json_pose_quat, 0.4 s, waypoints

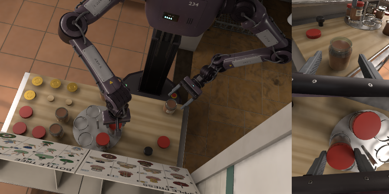R 512 -164 1003, 0 0 -100, 34 -94 0, 58. L 309 98 953, 72 -61 -34, -65 -76 0, 79. Base. Camera 953 -112 2227, -44 4 -90, -17 98 13
{"right": {"position": [0.512, -0.164, 1.003], "rotation": [0.001, 0.985, 0.173, -0.002], "gripper": 0.058}, "left": {"position": [0.309, 0.098, 0.953], "rotation": [0.198, 0.768, -0.281, 0.540], "gripper": 0.079}, "base": [0.000, 0.000, 0.000]}

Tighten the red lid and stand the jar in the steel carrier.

{"right": {"position": [0.514, -0.164, 0.982], "rotation": [0.001, 0.985, 0.173, -0.001], "gripper": 0.045}, "left": {"position": [0.328, 0.081, 0.932]}}
